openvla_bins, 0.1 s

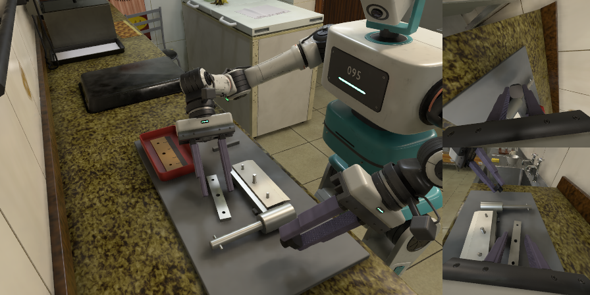R -9 92 747, 21 96 -21, -97 17 -17, 46. L 129 157 588, -71 53 47, -70 -51 -50, 36. Base. Camera 543, -5 -82 -58

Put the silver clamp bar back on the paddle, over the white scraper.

128 130 129 128 128 128 92 128 128 128 128 128 128 1 128 128 128
